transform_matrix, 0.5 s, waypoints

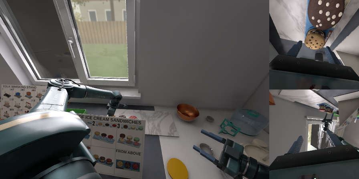R 477 -27 210, 19 97 -16, -94 14 -30, 80. L 377 527 77, -19 28 -94, -82 -57 -1, 80. Base. Head 39 30. Camera 100 57 617, 67 54 -50, 63 -78 0
right matrix: 0.273 -0.943 0.192 0.477 -0.205 0.138 0.969 -0.027 -0.940 -0.304 -0.155 0.210; gripper: 0.080
left matrix: 0.535 -0.824 -0.186 0.377 -0.774 -0.566 0.283 0.527 -0.339 -0.007 -0.941 0.077; gripper: 0.080
base: 0.000 0.000 0.000
head: 0.680 0.523

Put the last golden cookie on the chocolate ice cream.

right matrix: 0.273 -0.943 0.192 0.477 -0.204 0.139 0.969 -0.027 -0.940 -0.304 -0.154 0.210
left matrix: 0.533 -0.824 -0.193 0.376 -0.774 -0.567 0.283 0.607 -0.342 -0.001 -0.940 0.134
head: 0.665 0.522
